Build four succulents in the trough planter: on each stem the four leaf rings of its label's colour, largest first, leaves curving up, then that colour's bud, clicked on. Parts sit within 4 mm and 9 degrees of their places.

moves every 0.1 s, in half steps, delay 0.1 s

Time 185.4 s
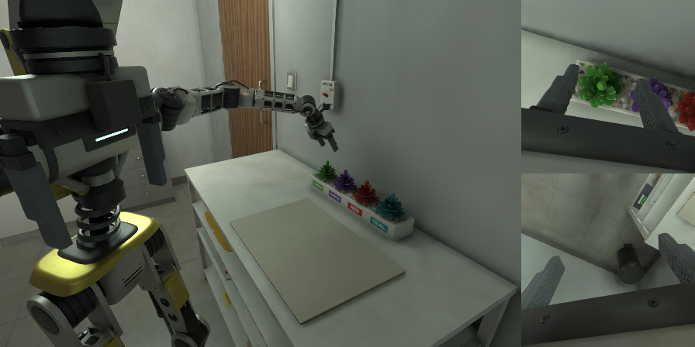C524 R462535312500600500539500592110e401492276 L568595523548584526549500413081e470537505

L500502500500500500514
hold
hold
L500500500
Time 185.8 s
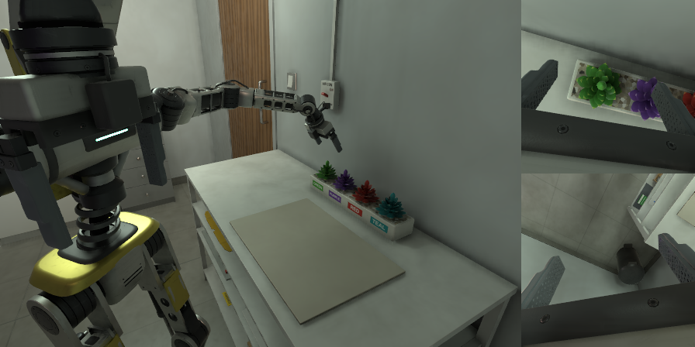C524 R462535312500600500539500592110e401492276 L568595523548584526549500413110e470537505

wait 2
L472496488
L443492474
L423490464
L416490458
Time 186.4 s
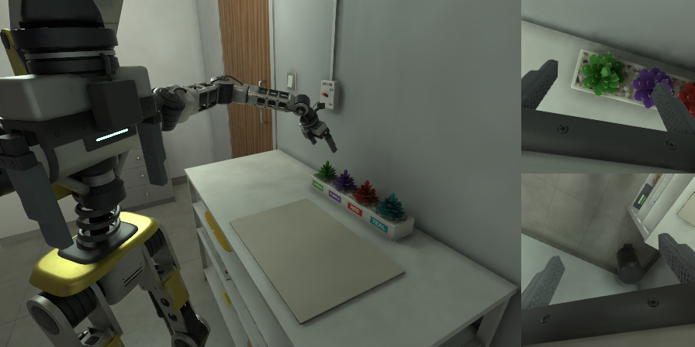C524 R462534312500600500539500592110e401492276 L558594518548584527549500413110e462530509

L412490457
L412490459
L416490460e440460506
L423490464e441468504
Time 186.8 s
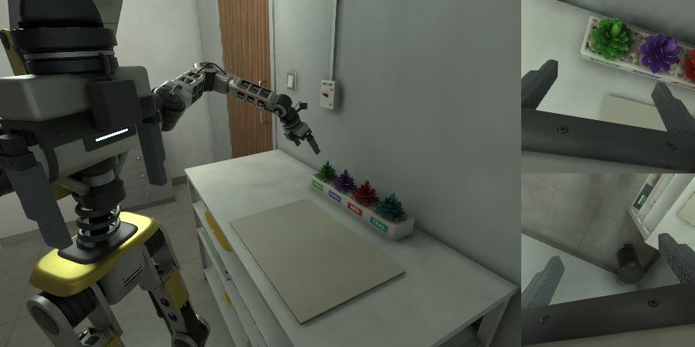C524 R462535312500600500539500592110e401492276 L541592510548584527549500413110e451521511

L438492470
L454496477
L477498487
hold
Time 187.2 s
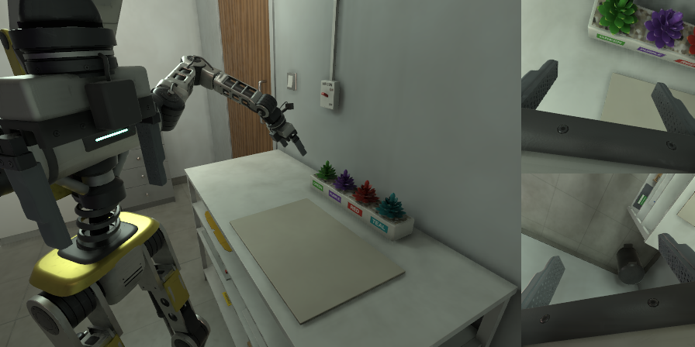C524 R462535312500600500539500592110e401492276 L529590504548584527549500413110e441515511

hold
hold
L500500500
hold
